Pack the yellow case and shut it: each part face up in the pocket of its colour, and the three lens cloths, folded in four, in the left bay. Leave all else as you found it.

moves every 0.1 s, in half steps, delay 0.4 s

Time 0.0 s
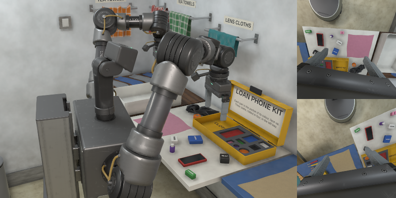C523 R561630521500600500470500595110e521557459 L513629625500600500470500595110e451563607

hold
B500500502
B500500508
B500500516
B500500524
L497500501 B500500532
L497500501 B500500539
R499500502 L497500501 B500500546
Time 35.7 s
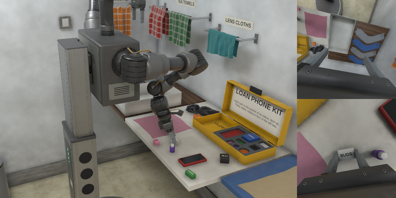C523 R533714616537593501503499400049e553611622 L480586754500600500456500590110e422520727

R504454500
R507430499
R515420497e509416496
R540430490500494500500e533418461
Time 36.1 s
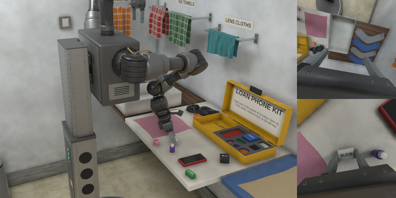C523 R533714616537593500503499400049e553611622 L480586754500600500456500590110e422520727

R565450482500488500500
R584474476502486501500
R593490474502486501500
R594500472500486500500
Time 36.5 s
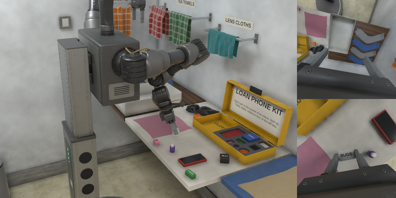C523 R535700616537593501503500400049e554599622 L480586754500600500456500590110e422520727

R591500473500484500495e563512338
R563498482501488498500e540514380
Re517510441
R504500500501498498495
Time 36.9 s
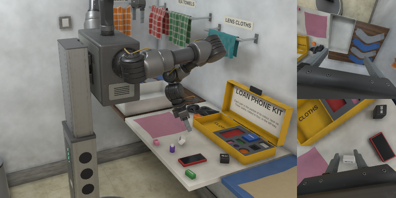C523 R553695612537593505513500401044e569589601 L480586754500600500456500590110e422520727

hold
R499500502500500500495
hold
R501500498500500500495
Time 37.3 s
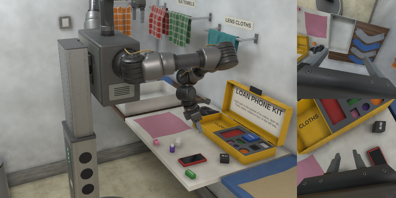C523 R563695608537593508519500402035e577591578 L480586753500600500456500590110e422520727

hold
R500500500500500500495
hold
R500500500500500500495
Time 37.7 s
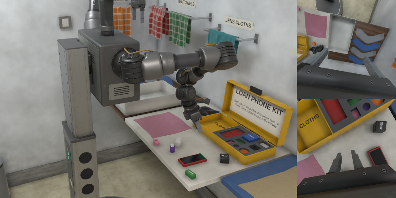C523 R563695609537593508519500402026e577591578 L480586754500600500456500590110e422520727

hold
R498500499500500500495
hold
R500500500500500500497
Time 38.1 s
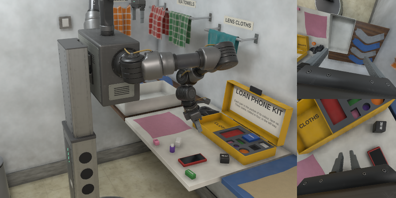C523 R563695609537593508519500402016e577591578 L480586754500600500456500590110e422520727

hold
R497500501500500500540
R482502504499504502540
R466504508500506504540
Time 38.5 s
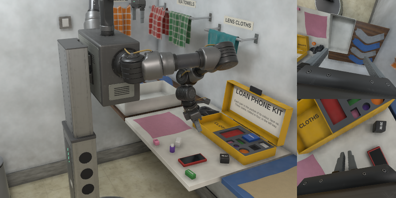C523 R563695609537593508519500402005e577591578 L480586754500600500456500590110e422520727

R443506516499510506540
R425508520499514506540
R417508522499516506537
R417508522500516509500
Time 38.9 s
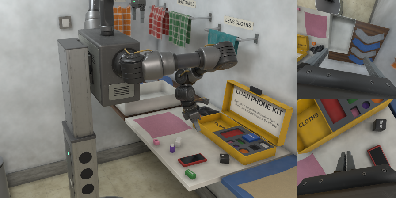C523 R561695609536593507518500402012e577591580 L480586753500600500456500590110e422520727

R433508517501512507500
R450506511499510506500
R472504505
hold
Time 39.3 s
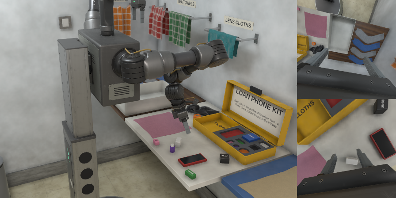C523 R546697613532595503508500400069e571594597 L480586754500600500456500590110e422520727

hold
hold
R502502497501502507500
R503504495501504514500
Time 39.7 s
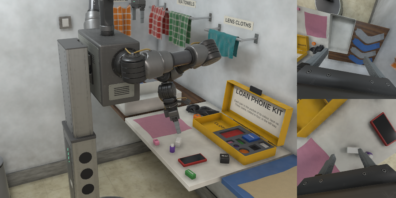C523 R537698615529596501503500400070e565596608 L480586754500600500456500590110e422520727

R505508491502506524500
R505510491504506530500e549502388
R506510490505508535500
R505508491505508535500
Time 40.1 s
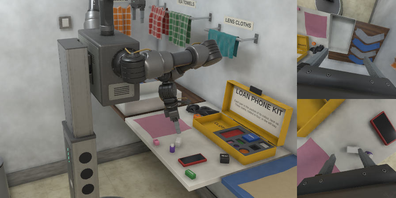C523 R537698615526597501502500400070e566596606 L480587754500600500456500590110e422520727

R505508491504508534500
R504506493505506532500
R505506491505508532500
R505506491504508534500
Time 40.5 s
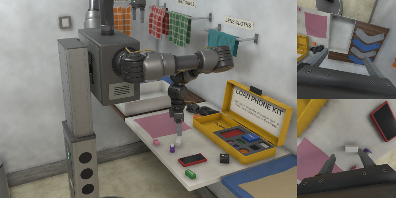C523 R539700613505600502496502400070e576597586 L480586753500600500456500590110e422520727

R506506490504508534500
R507506492505508535500
R507504492505508535500
R507504492504508534500
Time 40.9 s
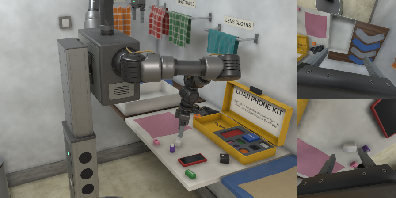C523 R539701611482598505490504401070e580600566 L480586754500600500456500590110e422520727

R507504492505508532500
R505504491505508532500
R507504492504508534500
R507504492502506533500
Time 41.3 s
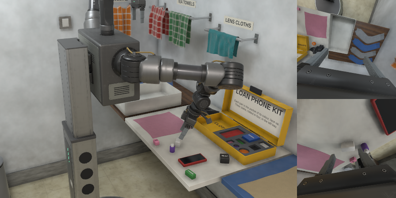C523 R541702610459591510484504401070e580604553 L480586754500600500456500590110e422520727

R506502494501506526500
R503500495504504518500
R501500498501502510500
hold
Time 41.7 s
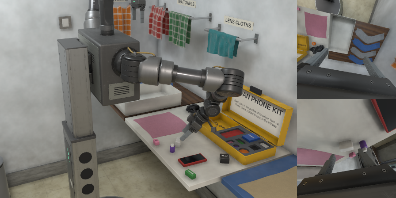C523 R542703608440578515478502402070e579609548 L480586754500600500456500590110e422520727

R500500500500500500500
hold
R500500500
hold
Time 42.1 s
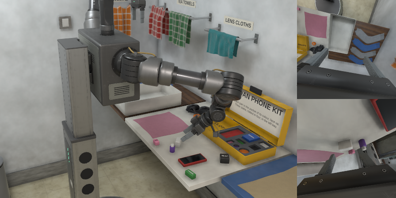C523 R543704607431570517476500403070e578612547 L480586754500600500456500590110e422520727

hold
hold
hold
R499500502
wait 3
R498502499498500492495
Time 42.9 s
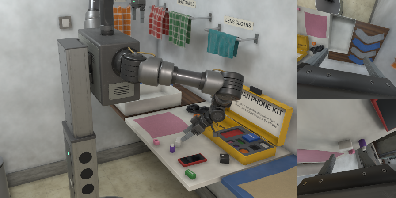C523 R543704607431571518476500403070e578613547 L480586754500600500456500590110e422520727

R496502500495500484500
R495502502493500475500
R495502502492500470500e503474506
R495502502492500466500
R495502502492500466500
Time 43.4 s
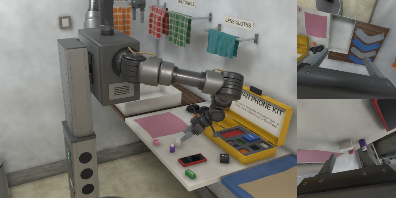C523 R543704608433572517476500403070e578612547 L480586754500600500456500590110e422520727

R495502502492500466500
R496504500490500465500
R496504500490500465500
R495502502492500466500
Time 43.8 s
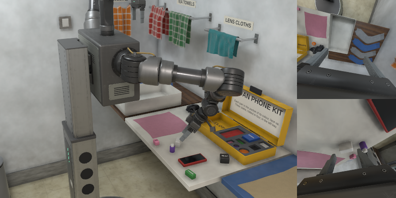C523 R541704608448585513476500403065e579608548 L480586754500600500456500590110e422520727

R495502502492500466500
R495502502491500467500
R495502502491500467500e491486594
R495502502490500465500
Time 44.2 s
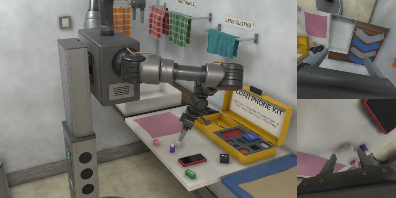C523 R541705608471595507475500403065e580605555 L480586754500600500456500590110e422520727

R495502502490500465500
R495502502490500465500
R496504500492500466500
R495504502492500466500
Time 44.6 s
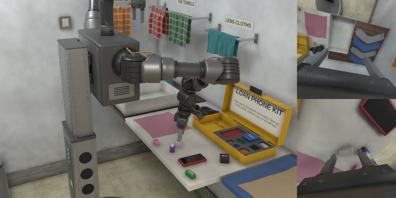C523 R539706608494600502475500403065e579603569 L480586754500600500456500590110e422520727

R495504502491500467500e422506639
R496506500491500467500e411506638
R497520501493500475500
R495536502496500486500
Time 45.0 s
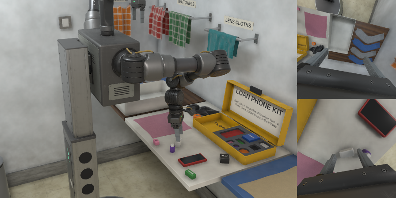C523 R539706609519598496476500403065e572603594 L480586754500600500456500590110e422520727

R498538499
R502532497
R501518498
hold
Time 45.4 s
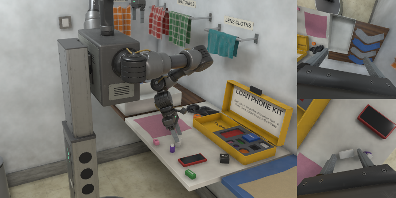C523 R538708609539592491476500403065e557606619 L480587754500600500456500590110e422520727

hold
hold
hold
hold
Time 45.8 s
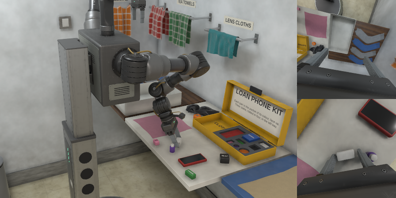C523 R538714609541591490476500403065e555613620 L481586753500600500456500590110e422520727

hold
R500500500500500500493
hold
R500500500500500500493
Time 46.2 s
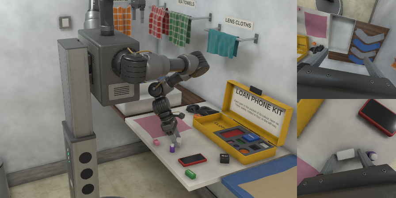C523 R537714609541591490476500403065e555613620 L480586754500600500456500590110e422520727

hold
R501500498500500500493
hold
R500500500500500500493
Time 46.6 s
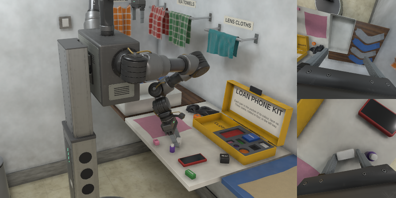C523 R537714609541591490476500403058e555613620 L480586754500600500456500590110e422520727

hold
hold
hold
R498492499
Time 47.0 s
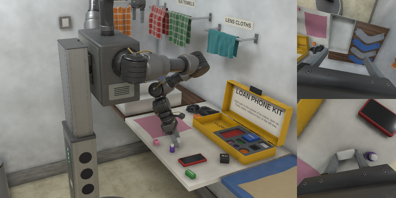C523 R538714609541591490476500403049e555613619 L480586754500600500456500590110e422520727

R498484499
R500482500502500505500
R502484501504500514500e537466463
R503492502505502524500
R501498503507500529500
R501500503507500532500e574492381
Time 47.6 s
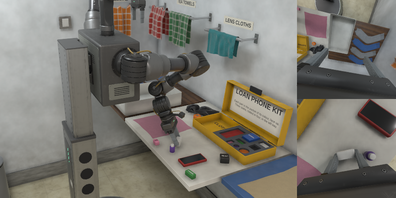C523 R537712609540591490476500403049e555612620 L480586754500600500456500590110e422520727

R501500503509500533500e566508367
R503500504510500531500
R501500503510500531500
R500500504507500532500
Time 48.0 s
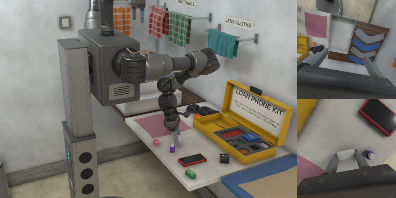C523 R537711609525597493476499403049e565606608 L480586754500600500456500590110e422520727

R500500504507500532500
R500500504509500533500
R501500503509500533500
R501500503508500530500
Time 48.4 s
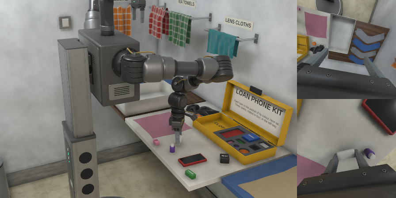C523 R538711610503600499476500403049e576607584 L480586754500600500456500590110e422520727

R501500503508500530500
R500500504507500532500
R500500504509500533500
R502500505509500533500
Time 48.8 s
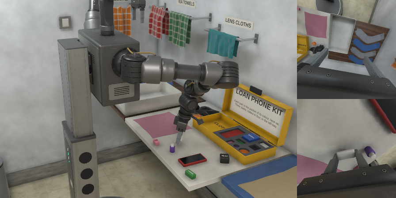C523 R538711611481598505476500403049e579608567 L480586754500600500456500590110e422520727

R501502503508500530500
R501500503508500530500
R501500503507502532500
R501500503507502532500
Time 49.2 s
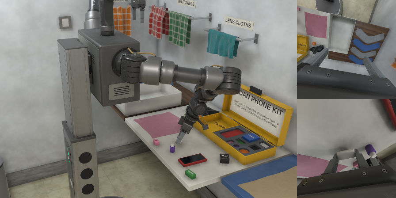C523 R538711612460591510476500403049e579611557 L480586754500600500456500590110e422520727

R501502503508500530500
R501506503507500525500
R501512503505500519500
R499516502502500513500
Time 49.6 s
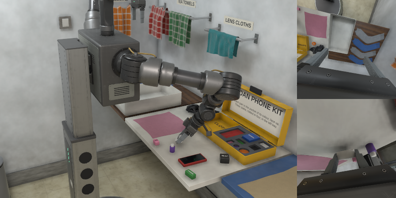C523 R538711613441579515475500403049e579615553 L480586754500600500456500590110e422520727

R500516500
hold
hold
hold
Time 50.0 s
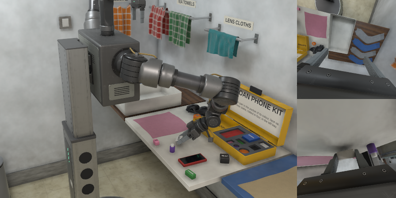C523 R538713613429567519475501403049e578620553 L480586754500600500456500590110e422520727

hold
R500506500499500497519
hold
hold
hold
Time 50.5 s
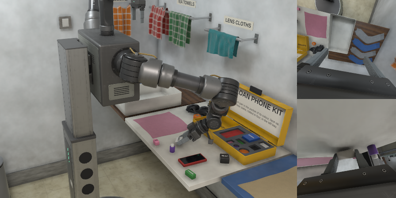C523 R538714613427566518475500403049e577622555 L480586754500600500456500590110e422520727

R500498500
hold
hold
hold
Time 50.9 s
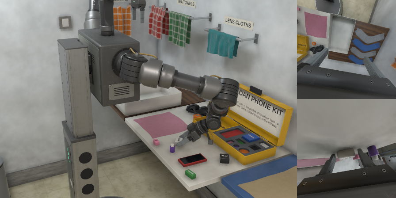C523 R538715613428567518475500403068e577622555 L480586754500600500456500590110e422520727

R500498500499500493500
R500496500497500485500
R500492500494500474500
R498492499491500467500
R500490500490500465500
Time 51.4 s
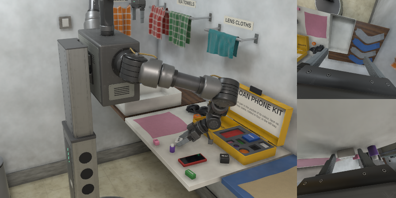C523 R538715613428567518475500403068e577622555 L480586754500600500456500590110e422520727

R500490500490500465500e507464520
R500490500492500466500
R498492499492500466500
R498494499492500466500
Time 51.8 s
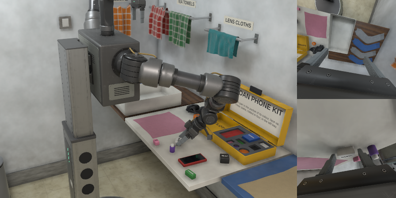C523 R538714613440578516475500403068e578618554 L480586754500600500456500590110e422520727

R500494500490500465500
R500496500489500466500
R500496500490500465500
R500496500490500465500
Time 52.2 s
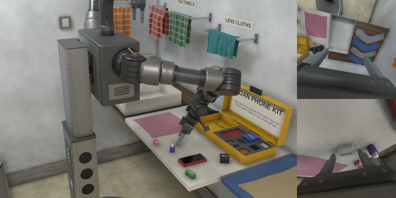C523 R538712613461591510475500403068e579612558 L480586754500600500456500590110e422520727

R500496500490498465500
R500498500492498466500
R500498500492500466500
R500498500490500465500
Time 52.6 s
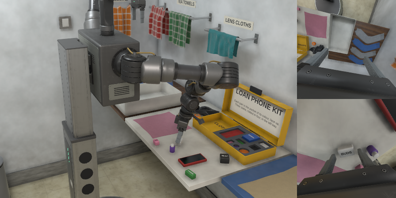C523 R538711613484599504475500403068e579608569 L480586754500600500456500590110e422520727

R500498500489500466500
R500498500492500473500
R500498500496500479500
hold
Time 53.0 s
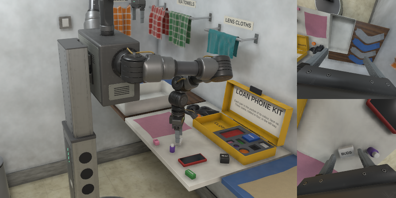C523 R538710613509600498476501403068e575607587 L480586754500600500456500590110e422520727

hold
hold
hold
R500506500e494498506
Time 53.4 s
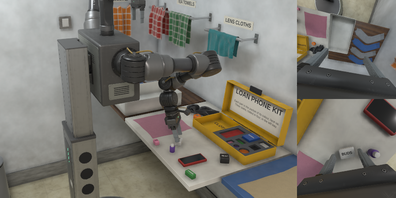C523 R538710613528596493476500403068e566608606 L480587754500600500456500590110e422520727

R500514500e496508503
R501522498
R501526498
R501522498
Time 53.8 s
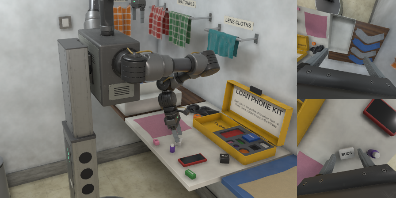C523 R539710613530595493476500403068e565608607 L480586754500600500456500590110e422520727

R501516498
R500508500
hold
R500500500
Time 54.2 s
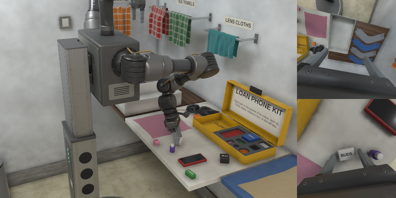C523 R539714613530595493476500403068e565611607 L480586754500600500456500590110e422520727

hold
hold
hold
R500500500500500500493
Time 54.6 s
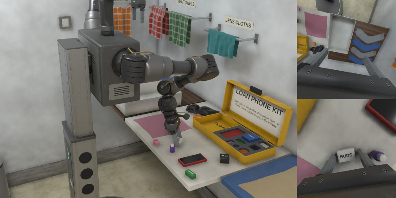C523 R539716613530595493476500403068e565613607 L480586754500600500456500590110e422520727

hold
hold
R500500500500500500493
hold
R500500500500500500493
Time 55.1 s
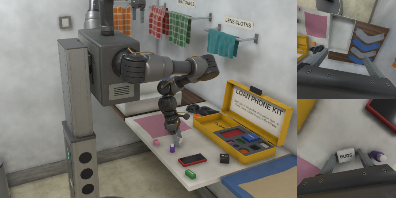C523 R539716613530595493476500403068e565613607 L480586754500600500456500590110e422520727

hold
R498500499500500500493
hold
hold
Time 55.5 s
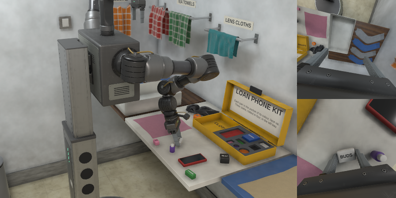C523 R539716613530595493476500403050e565613607 L480586754500600500456500590110e422520727

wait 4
R500482500
R501460498
R503436499e499434511
R508424498e501414507
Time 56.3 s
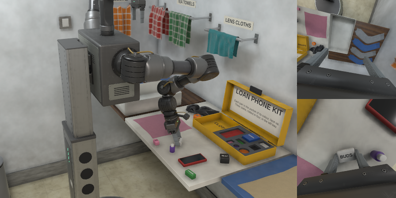C523 R539716613530595493476500403049e565613607 L480586754500600500456500590110e422520727

R528430495500494500500e514420483
R551444487500486500500e531436444
R570468482500480500500e543456416
R578486480500476500500e544476401
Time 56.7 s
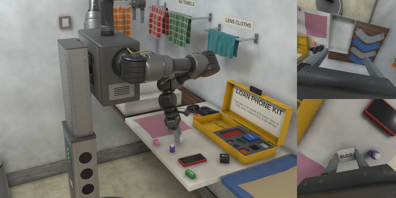C523 R539709613530595493476500403049e565606608 L480586754500600500456500590110e422520727

R583498478500476500500
R583498478500476500500
R583498478501476498500e530504377
R581498482501476498500e522516375
